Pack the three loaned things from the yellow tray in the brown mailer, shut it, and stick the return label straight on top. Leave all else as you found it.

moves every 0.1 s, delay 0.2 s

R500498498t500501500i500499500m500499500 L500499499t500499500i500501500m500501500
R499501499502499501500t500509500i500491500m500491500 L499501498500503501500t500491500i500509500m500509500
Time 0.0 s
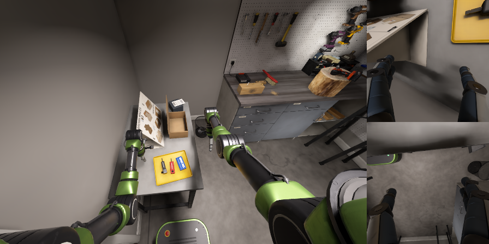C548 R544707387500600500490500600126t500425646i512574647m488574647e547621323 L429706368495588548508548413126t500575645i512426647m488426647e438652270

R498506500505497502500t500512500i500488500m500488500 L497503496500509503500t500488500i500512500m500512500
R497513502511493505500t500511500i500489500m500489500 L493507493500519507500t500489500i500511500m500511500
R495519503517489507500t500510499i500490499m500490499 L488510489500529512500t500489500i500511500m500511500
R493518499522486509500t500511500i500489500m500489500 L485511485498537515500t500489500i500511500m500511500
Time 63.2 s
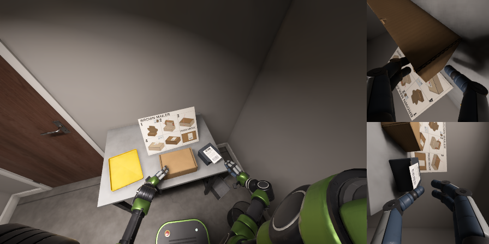C548 R568703339439505579497400504014t500484645i512515646m488515646e541657240 L463718335541543580434575494068t500543645i512458647m488458647e436654211

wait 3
R498505502
R495511506
R490520513
R486527518
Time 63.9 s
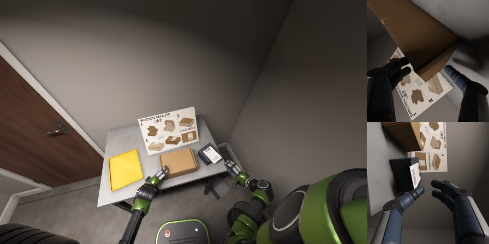C548 R567704340439505579497400504014t500484645i512515646m488515646e542657240 L463718335541543580434575493068t500543645i512457647m488458647e436654211

R483527521 Li500505500
R483523520499501500500
R485514519
R487507516
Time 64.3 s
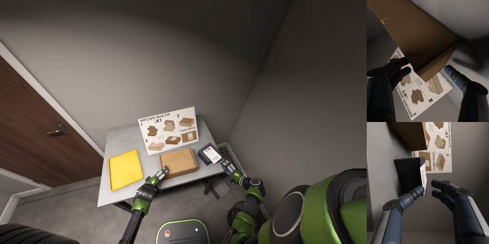C548 R562713347439505579497400504014t500484645i512515646m488515646e546658242 L463718335541543580434575493068t500543645i512457647m488458647e436654211

R490502512500500500500
R493500508
hold
R499500501
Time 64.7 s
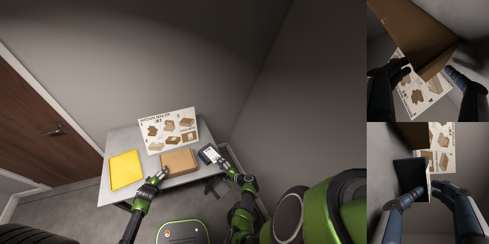C548 R558715352440505580497400504014t500484645i512515646m488515646e548658244 L463718335541543580434575493068t500543645i512457647m488458647e436654211

hold
Rt500503500i500496500m500496500
Rt500504500i500495500m500495500
Rt500504500i500495500m500495500 Li500506499
Rt500504500i500495500m500495500
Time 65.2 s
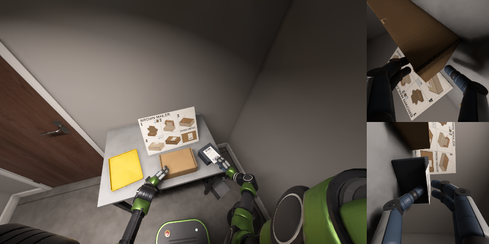C548 R558715353440505580497400504011t500485645i512513647m488513647e548658244 L463718335541543580434575493068t500543645i512457647m488458647e436654211

Rt500504500i500495500m500495500
Rt500504500i500495500m500495500
Rt500504500i500498500m500499500 L500501499
Rt500501500m500498499 Li500506500
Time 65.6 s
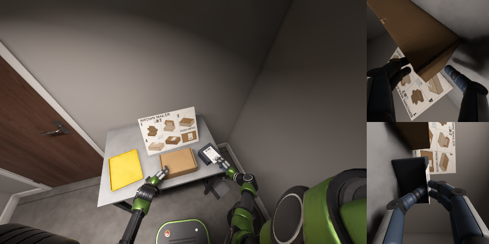C548 R558715353440505580497400504001t500490645i512508647m488508647e548658244 L463718335541543580434575493068t500543645i512458646m488458647e436654211

Rt500503498i500496498m500496498
Rt500506497i500494497m500493497
Rt500507496i500493496m500492496 Li500505501
Ri500493497m500493497
Rt500507497m500493497 Li500506501
R500496499 L499498499
R500492498 L498495499t500496500i500503500m500504500
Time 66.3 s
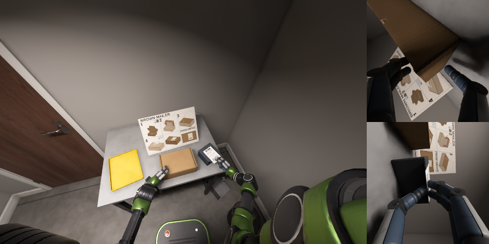C548 R558715353440505580497400504000t500492644i512507646m488507646e548658244 L463718335541543580434575493068t500543645i512457647m488458647e436654211

R502483496 L496490500498500501500t500495500i500501500m500505500
R503475494 L494485501497501500500t500495500i500499500m500505500
R503468491 L494481503496502500500t500495500m500505500
R499465489499501500500 L494481504495503499500t500495500m500505500
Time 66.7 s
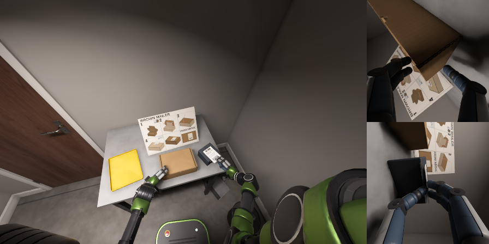C548 R558712352440505580497400504000t500492645i512506646m488506646e547658242 L462716335541545580433574492062t500539645i512459647m488462647e436654210

R487465493497502500500 L494482507493503499500t500495500m500505500
R471469498495503500500 L494484508492503498500t500495500m500505500
R453475505494505500500 L495485509492503498500t500495500m500505500
R441481507494506499500 L496485509492503498500t500495500m500505500
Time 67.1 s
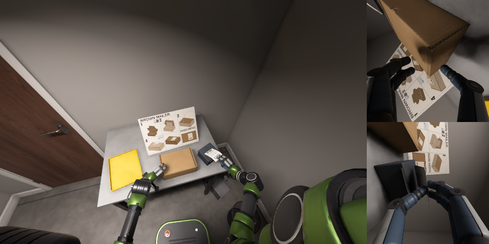C548 R556700350441508581497400507000t500492645i512506646m488506646e543657237 L460710337544550575434574489054t500534645i512458647m488467647e439654212

R434486505495508499500 L498486509491504498500t500495500m500505500
R432490500497509499500 L499487509491504498500t500495500m500505500
R432495493499511499500 L501489509492504497500t500495500m500505500
R434498487502512499500 L503491509492503497500t500495500m500505500
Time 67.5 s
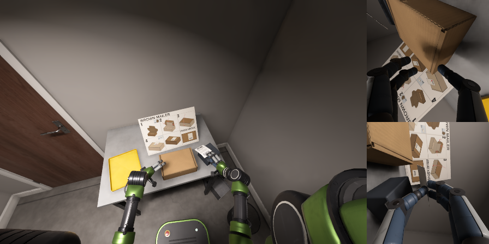C548 R536694352448515584496401515000t500492645i512506646m488506646e545655226 L459705340548556568435575484045t500528645i512458647m488473647e441656218

R437502483504512499500 L505493510492503497500t500495500m500505500
R441506481506512500500 L506494510492503497500t500495500m500505500
R445509481507511500500 L507496511492503497500t500495500m500505500
R450511481507510501500 L508497511492503497500t500495500m500505500
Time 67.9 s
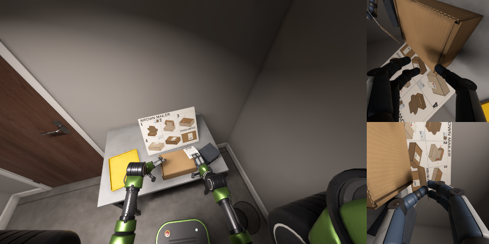C548 R514694348461514591496401514000t500492645i512506646m488506646e559653219 L460702344552560560437575479036t500522645i512458647m488478647e442657226

R460510484506508501500 L509498512491503497500t500495500m500505500
R474507489504506501500 L511498512491503497500t500495500m500505500
R487503494 L512498512490503496500t500495500m500506500
R495501497501501501500 L513499512490503496500t500499500i500501500m500501500
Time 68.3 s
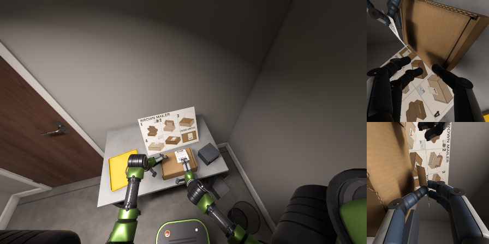C548 R498698342472507596498400507000t500492645i512506646m488506646e570654228 L463702347557564552439575474028t500516645i512458647m488484647e442658235

L513499513490504496500t500496498i500505499m500504498
L514500513491504497500t500498500i500503500m500503500
L514501513491503497500i500505500
L515501513491503497500t500500501i500505500
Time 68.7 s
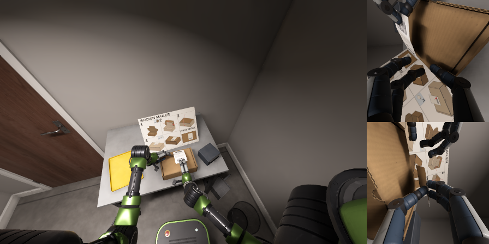C548 R495698341474505596499400505000t500492645i512506646m488506646e570655231 L468702352562567540442574467019t500511644i512461646m488489646e442657250

R500499499 L514501512490503496500i500505500
L514501512491503496500i500505500
L512501510492502497500i500505500
L509501507494502498500i500505500
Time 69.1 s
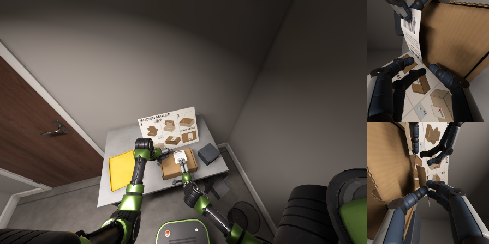C548 R495698341474505596499400505000t500492645i512506646m488506646e570655231 L473702356566568531443572461016t500511645i512465647m488490647e442656258

L505500504496501499500i500505500
Li500505500
Li500505500
L500499499i500505500
